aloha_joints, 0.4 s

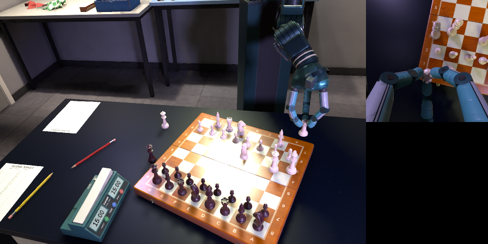R joints 28 5 107 38 -69 116, 503 -145 124, 36 -13 -93, -83 -51 -25, 16, tips 0 -16 152, 14 8 153, -15 8 152. Torso joints 708. Camera 1072 -540 631, -79 7 -60, 16 98 -10
[0.493, 0.087, 1.865, 0.669, -1.212, 2.029, 0.11, 0.000, -0.016, 0.152, 0.014, 0.008, 0.153, -0.015, 0.008, 0.152, 0.708]

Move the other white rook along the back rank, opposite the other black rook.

[0.673, 0.170, 1.905, 0.670, -1.453, 2.116, 0.01, 0.000, -0.013, 0.152, 0.009, 0.006, 0.151, -0.012, 0.007, 0.151, 0.707]
